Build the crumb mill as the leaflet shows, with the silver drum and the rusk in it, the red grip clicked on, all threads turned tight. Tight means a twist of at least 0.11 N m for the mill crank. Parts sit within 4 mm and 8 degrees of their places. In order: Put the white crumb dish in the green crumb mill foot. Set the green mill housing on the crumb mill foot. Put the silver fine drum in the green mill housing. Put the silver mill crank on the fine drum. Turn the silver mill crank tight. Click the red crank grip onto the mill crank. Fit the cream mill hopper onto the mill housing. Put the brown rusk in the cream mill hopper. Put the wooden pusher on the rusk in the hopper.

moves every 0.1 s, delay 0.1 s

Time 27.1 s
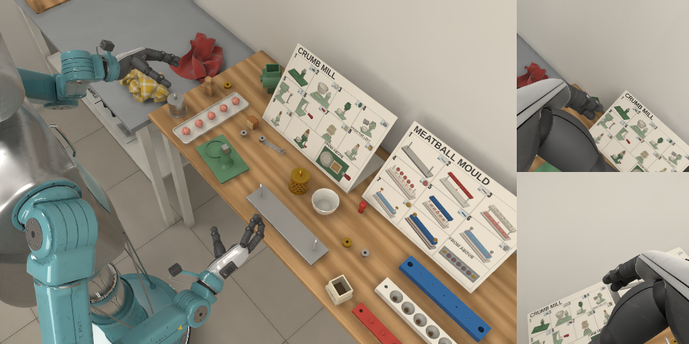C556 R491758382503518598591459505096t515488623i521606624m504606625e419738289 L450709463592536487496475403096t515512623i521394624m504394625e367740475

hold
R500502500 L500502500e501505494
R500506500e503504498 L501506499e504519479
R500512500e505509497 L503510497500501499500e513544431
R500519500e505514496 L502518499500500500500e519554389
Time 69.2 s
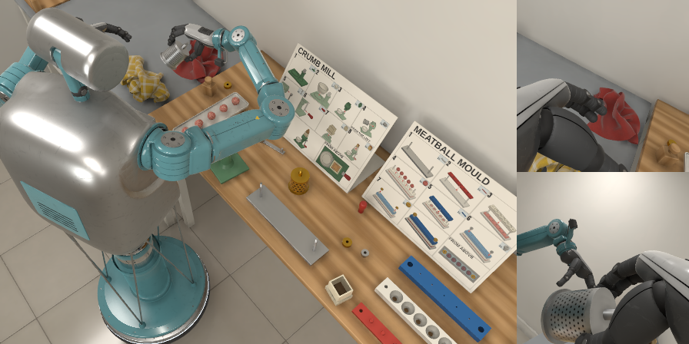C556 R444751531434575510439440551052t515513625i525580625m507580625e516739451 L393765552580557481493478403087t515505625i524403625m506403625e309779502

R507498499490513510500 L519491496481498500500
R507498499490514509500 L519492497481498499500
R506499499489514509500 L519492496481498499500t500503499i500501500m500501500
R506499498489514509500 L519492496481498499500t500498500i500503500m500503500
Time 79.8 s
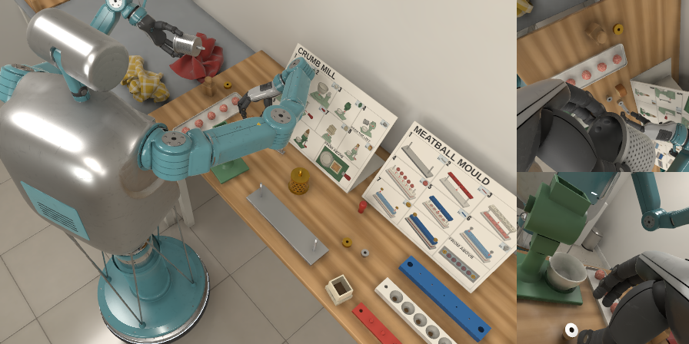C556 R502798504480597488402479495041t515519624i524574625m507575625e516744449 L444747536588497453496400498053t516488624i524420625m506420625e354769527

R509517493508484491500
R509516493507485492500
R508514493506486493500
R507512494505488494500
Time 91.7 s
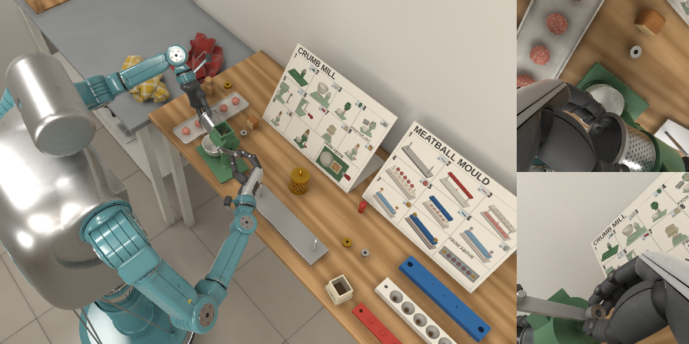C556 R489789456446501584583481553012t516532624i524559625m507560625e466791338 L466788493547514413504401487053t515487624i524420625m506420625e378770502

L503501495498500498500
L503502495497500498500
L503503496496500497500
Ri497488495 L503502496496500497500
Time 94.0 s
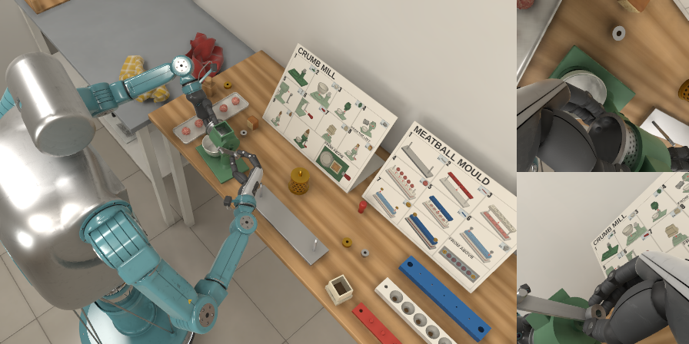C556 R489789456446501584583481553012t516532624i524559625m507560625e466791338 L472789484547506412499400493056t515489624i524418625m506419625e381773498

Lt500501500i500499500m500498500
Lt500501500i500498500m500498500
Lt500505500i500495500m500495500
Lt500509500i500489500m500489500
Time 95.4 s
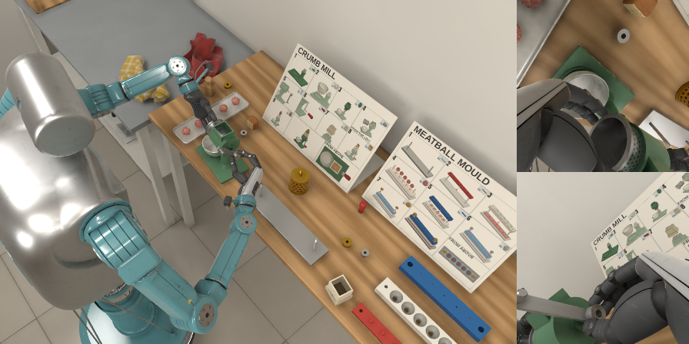C556 R489789456446501584583481553012t516532624i524559625m507560625e466791338 L470789486553502415498400496076t515499624i524407625m506408625e376776498

L499500501499499500500
hold
Lt500494500i500505500m500505500
hold
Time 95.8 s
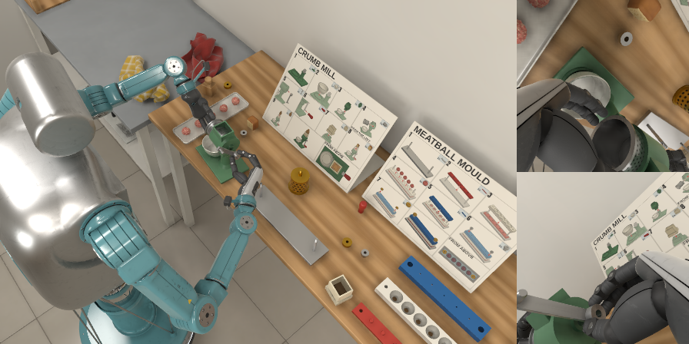C556 R489789456446501584583481553012t516532624i524559625m507560625e466791338 L470789487555501417498400497076t515499624i524408625m506408625e376776498

Lt500494500i500505500m500505500
Lt500494500i500505500m500505500
Lt500495500i500505500m500505500
Lt500498500i500501500m500501500
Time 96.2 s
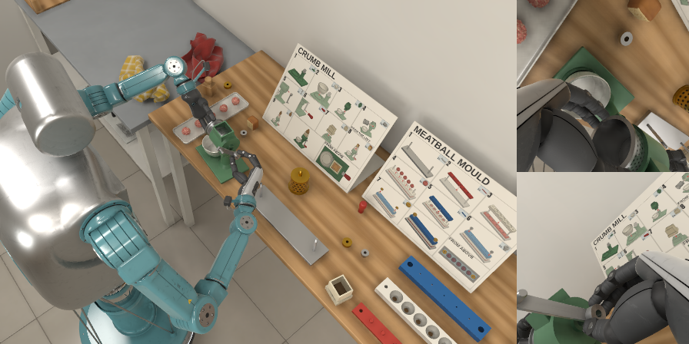C556 R489789456446501584583481553012t516532624i524559625m507560625e466791338 L470789487555501416498400497063t515492624i524414625m506414625e376776498

Lt500491500i499503500m500503499
Lt500485499i499506500m500506499
Lt501483499i499508500m500508499
Lt501483499i500510500m500509499
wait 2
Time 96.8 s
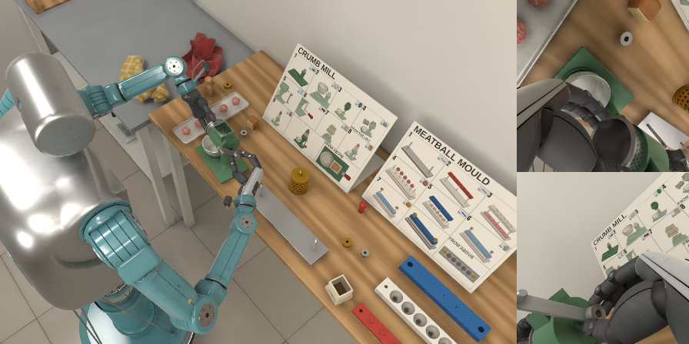C556 R489789456446501584583481553012t516532624i524559625m507560625e466791338 L470789487555501416498400497061t515490624i524414625m506414625e376776498

L500500499
L502500497
L503500495
L503500495
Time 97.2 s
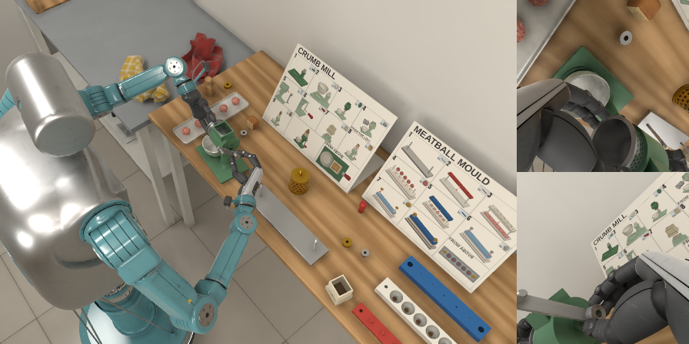C556 R489789456446501584583481553012t516532624i524559625m507560625e466791338 L470789486555501417498400497061t515491624i524415625m506415625e376776498

L503500495
L503500495
L503500495
L503500496
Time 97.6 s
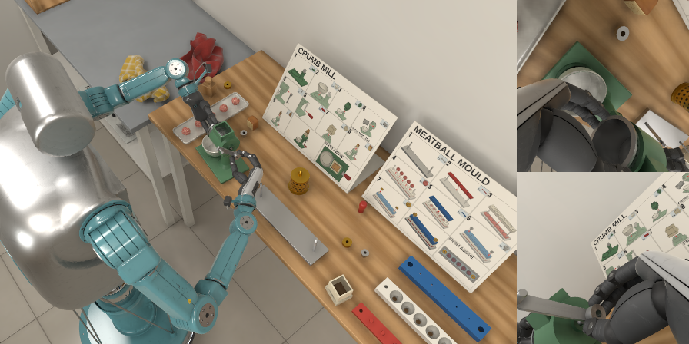C556 R489789456446501584583481553012t516532624i524559625m507560625e466791338 L471789484555501416498400497061t515491624i524415625m506415625e377776497

L503500496
L503500495
L502500496
hold
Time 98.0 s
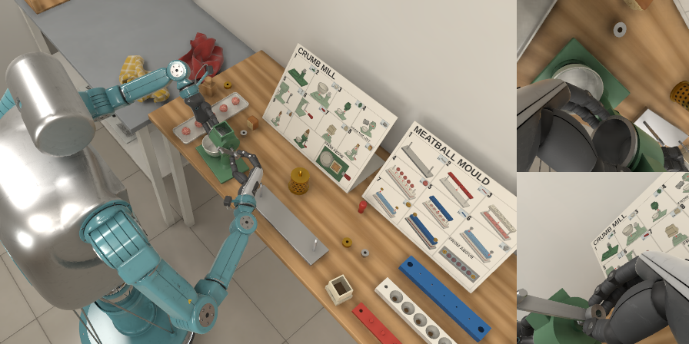C556 R489789456446501584583481553012t516532624i524559625m507560625e466791338 L473789482555501417498400497061t515491624i524415625m506415625e378777496

hold
R500500501
R499500503499501500500 Lt502483498i498509499
R498500505
R497500505499501499500
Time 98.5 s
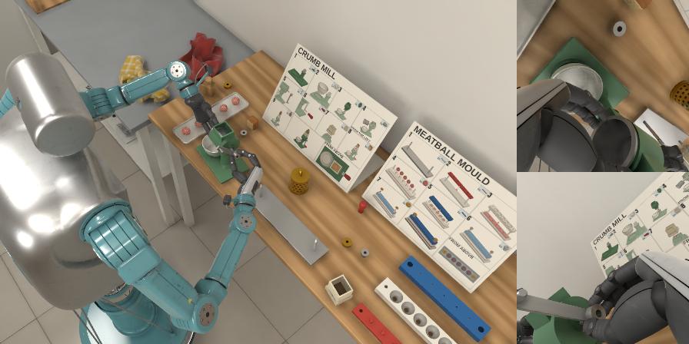C556 R489789457447501585583482553012t516532624i524559625m507560625e466791339 L473789482555501416498400497061t515491624i524415625m506415625e378777496

R497501504
R498500503
R498500503
R498500503
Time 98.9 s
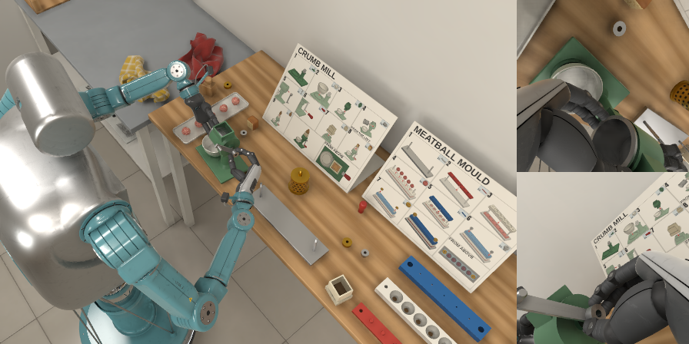C556 R488789459447502585583481552012t516532624i524559625m507560625e466791340 L473789482555501416498400497061t515491624i523415625m506415625e378777496

R498500503
R499500503
R498500503
L501500499
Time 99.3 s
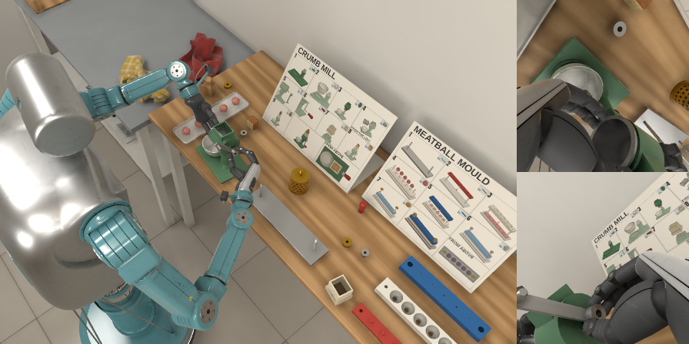C556 R488789460447502585583481552012t516532624i524559625m507559625e466791340 L472789482555501417498400497061t516491624i523415625m506415625e378777496

R500500500 L500500500
hold
hold
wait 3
R500500500496500506500
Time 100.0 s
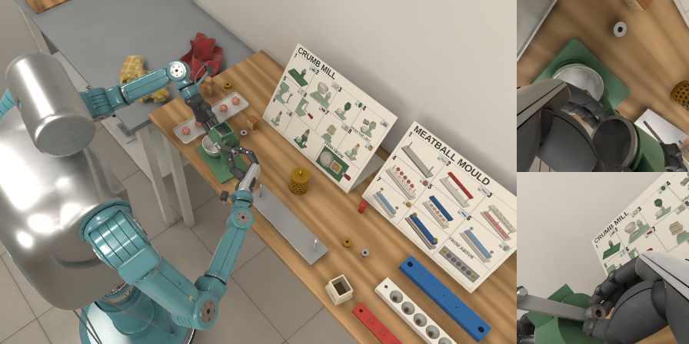C556 R488789460447502585583481552012t516532624i524559625m507559625e466791340 L472789482555501416498400497061t516491624i523415625m506415625e378777496

R500500500492500513500
R500500500489500516500
R499500501489499516500
R499500501489499516500
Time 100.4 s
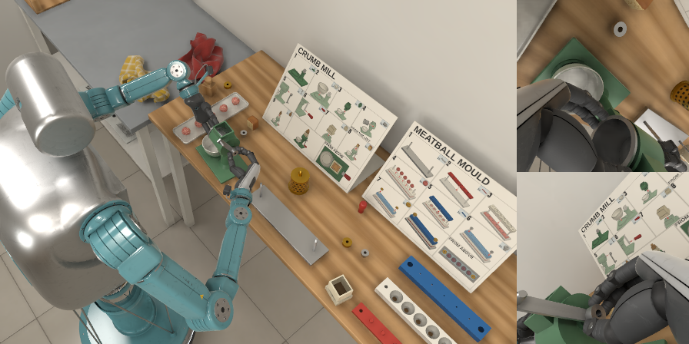C556 R487789460446503584584505554012t516532624i524559625m507560625e480781336 L472789482555501416498400497061t516491624i523415625m506415625e378777496

R500500500490500516500t502522492i498489496
R500500500489500516500e536459504
R500500500489499516500e534457508
R500500500489499516500 Lt500483499i500508500
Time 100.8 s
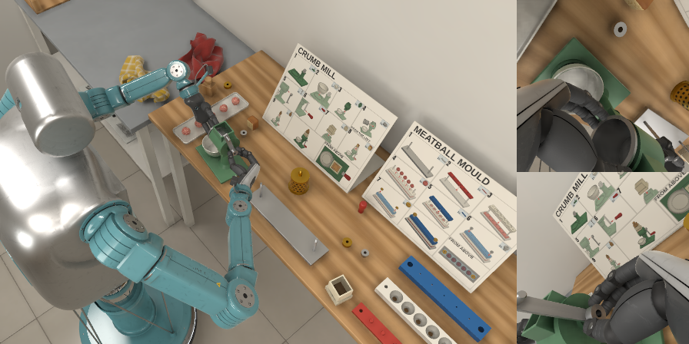C556 R488789460445503584580532551012t515532624i524559625m507560625e495765337 L472789482555501416498400497061t516491624i523415625m506415625e378777496

R500501500489500516500e524461512
R500501500489500515500
R500500501489499515500
R499500501490499516500
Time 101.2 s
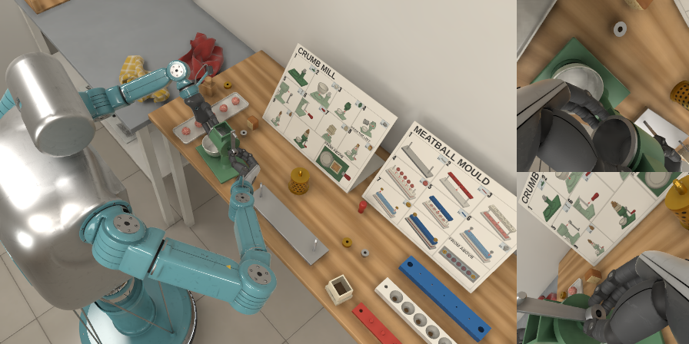C556 R488789460445503583570557544012t515532624i524559625m507560625e503749342 L472789482555501416498400497061t516491624i524415625m506415625e378777496

R500501501490500515500
R500501500493500509500
hold
hold
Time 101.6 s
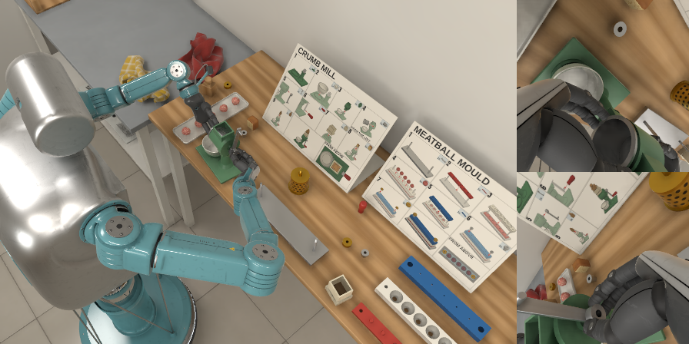C556 R488789460444503583561570538012t515532624i524559625m507559625e506740347 L472789482555501416498400497061t515491624i524415625m506415625e378777496

hold
Rt501511497i499494499m499494498
Rt499500500i500499500m500499500
Rt500499500i500501500m500501500
Rt500499500i500502500m500502500
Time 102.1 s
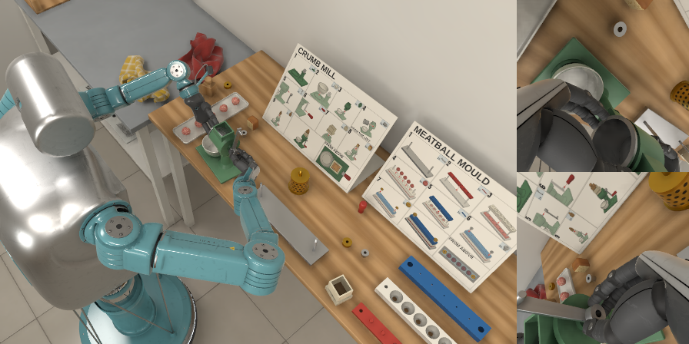C556 R488789460444503583561570538014t515530624i525560626m507560625e506739347 L472789482555501416498400497061t515491624i524415625m506415625e378777496

Rt500499500i500503500m500503500
Rt500498500i500503500m500503500
Rt500492500i499508500m500508500
Rt500493500
Rt500496500
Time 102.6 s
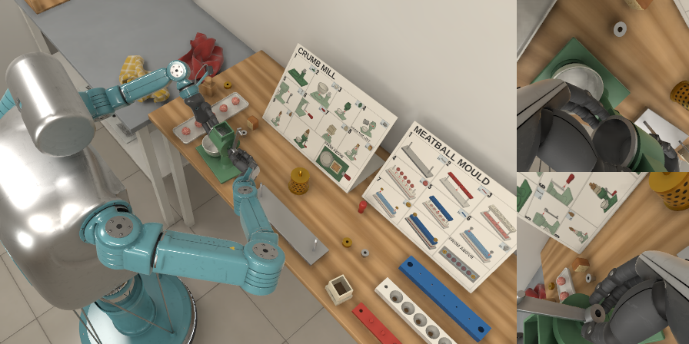C556 R488789460444503583561570538027t515525624i524567626m507567625e506740347 L472789482555501416498400497061t515491624i524415625m506415625e378777496

Ri500502500m500502500
Rt500501500
hold
R502499497t500498500i500503500m500503500
R506497491t500497500
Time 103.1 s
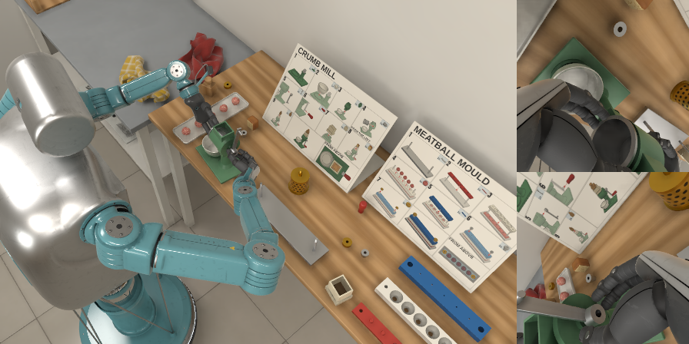C556 R488789459444503583561570538033t515523624i524571626m507571625e506739346 L472789482555501416498400497061t515491624i524415625m506415625e378777496

R508493485m500503500
R507488482e499486483
R505486482e499483484
R505487485e499485486
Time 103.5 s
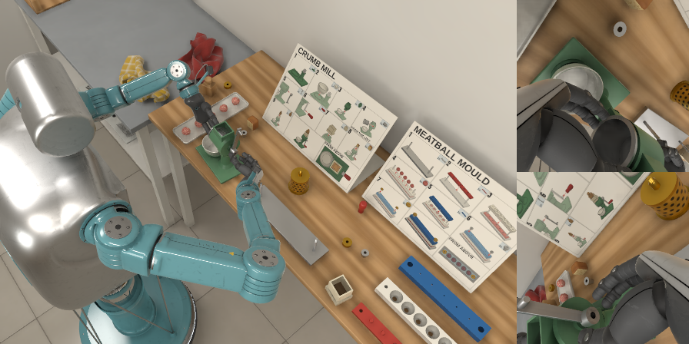C556 R491785453444503583561569538038t515521624i524573626m507574625e506734340 L472789482555501416498400497061t515491624i524415625m506415625e378776496

R503492490e499491490
Re500495496
hold
hold
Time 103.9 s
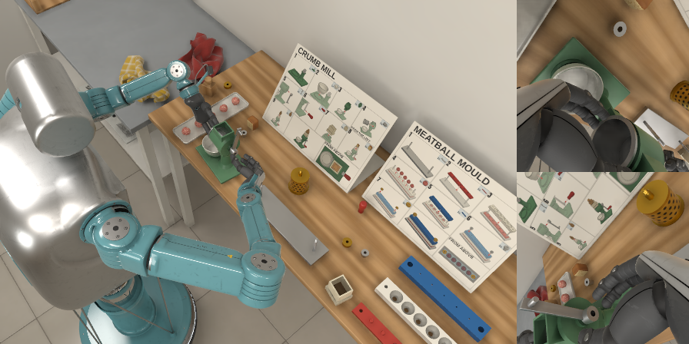C556 R491783450444503583561570538038t515521624i524573626m507574625e506732337 L472789482555501416498400497061t515491624i524415625m506415625e378777496

hold
R501500500i500501500
Rt515505500i501510500m500505501
Rt541526492i502533496m500526503
Rt550547477i502552486m499549497
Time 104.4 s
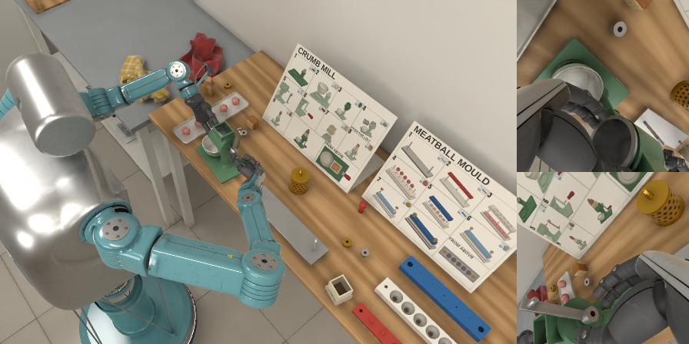C556 R492783450444503583561570538042t534528624i525587626m507583628e506732337 L472789482555501416498400497061t515491624i524415625m506415625e378777496

Rt534561461i502554474m498563482
Rt500561457i500533479m498550476
Rt488539471i500516485m498522486
Rt488517488i500505496m499509491
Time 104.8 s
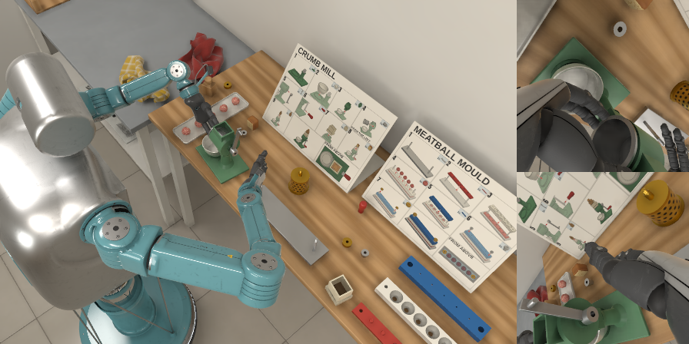C556 R492783450444503583561570538029t564599576i526639601m505648608e506732337 L472789482555501416498400497061t515491624i524415625m506415625e378777496

Rt493503500i501498503m500495504
Rt495493509i502488511m500450520
Rt490485516i502480516m501402499
Rt482480516i501476516m501407456
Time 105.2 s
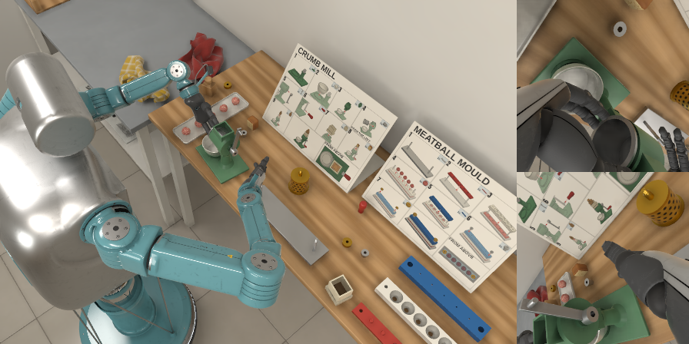C556 R492783450444503583561570538000t554595584i528629610m506592626e506732337 L472789482555501416498400497061t515491624i524415625m506415625e378777496

Rt481484510i501482510m500447442
Rt486490504i500489505
Ri500495502m500499488
Rt498497502m500500494
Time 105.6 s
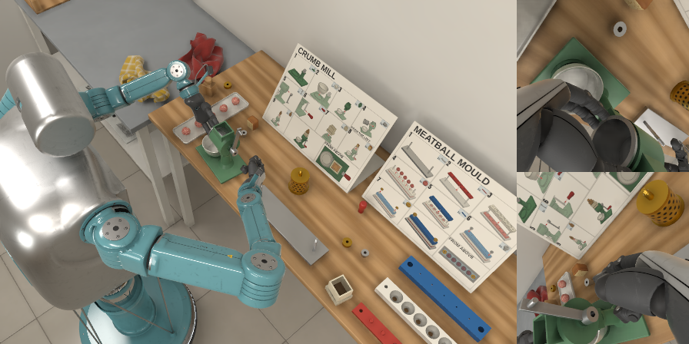C556 R492783450444503583561570538000t534580594i529611621m505539569e506732337 L472789482555501416498400497061t515491624i524415625m506415625e378777496

R500499500500500501500t499498501m500501495
R499496499499499504500t499499500
R498492498498499508500
R497488496497498512500
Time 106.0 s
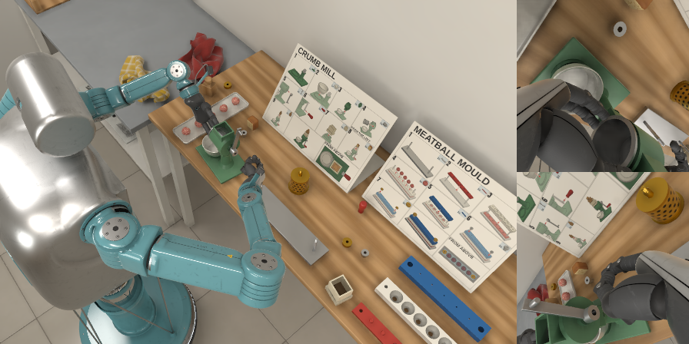C556 R491781450443501582556573538000t533578595i529610621m505540564e506730337 L472789482555501416498400497061t515491624i524415625m506415625e378777496

R496485495496497516500
R495483495495497517500e499489496
R495483496495497517500e498495493
R495484496495497517500
